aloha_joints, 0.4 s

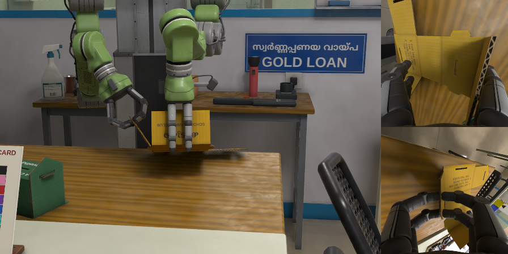R joints -10 -11 29 113 160 133 60, 454 -12 89, 28 52 -81, -17 85 49, 0, tips 18 -13 129, 18 2 127, -18 2 127, -18 -13 128. L joints -9 34 49 23 64 -151 -106, 605 103 104, -15 -1 -99, 99 3 -15, 126, tips 19 75 147, 18 -74 146, -18 -74 147, -18 74 147. Torso joints 625. Base. Camera 1881 120 442, -97 1 -25, 1 100 -1
[-0.164, 0.588, 0.856, 0.401, 1.125, -2.631, -1.843, 1.00, 0.019, 0.075, 0.147, 0.018, -0.074, 0.146, -0.018, -0.074, 0.147, -0.018, 0.074, 0.147, -0.179, -0.192, 0.515, 1.969, 2.789, 2.317, 1.049, 0.00, 0.018, -0.013, 0.129, 0.018, 0.002, 0.127, -0.018, 0.002, 0.127, -0.018, -0.013, 0.128, 0.625, 0.000, 0.000, 0.000]

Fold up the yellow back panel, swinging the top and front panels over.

[-0.173, 0.443, 1.012, 0.395, 1.163, -2.676, -1.797, 1.00, 0.019, 0.074, 0.147, 0.018, -0.074, 0.147, -0.018, -0.074, 0.147, -0.018, 0.073, 0.147, -0.155, -0.047, 0.571, 1.708, 2.663, 2.570, 0.936, 0.00, 0.019, -0.001, 0.123, 0.017, -0.016, 0.113, -0.019, -0.016, 0.111, -0.019, 0.007, 0.112, 0.625, 0.000, 0.000, 0.000]
